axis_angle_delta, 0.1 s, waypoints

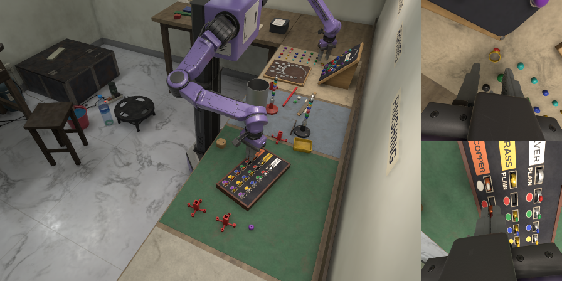R 354 -545 71, 0 1 -100, 95 -30 -1, 5. L 482 467 47, 0 13 -99, -82 -56 -7, 38. Base. Camera 546 -1312 930, -31 64 -70, 90 43 -1

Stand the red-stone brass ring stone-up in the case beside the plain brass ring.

right position: 0.0 0.0 -0.2; gripper: 0.0
left position: 0.0 0.0 -0.2; rotation: -0.98 0.02 -0.22 2.3; gripper: 3.0
